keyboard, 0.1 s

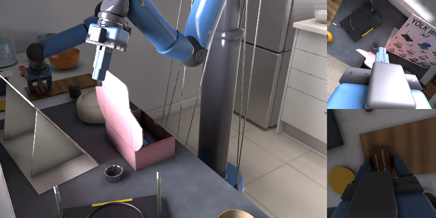R -561 592 1275, -26 88 41, 85 0 53, 68. L -167 308 735, -25 89 -38, -84 0 55, 0. Base. Camera 1421, 0 48 87, 100 1 0

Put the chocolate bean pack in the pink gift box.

R> x31
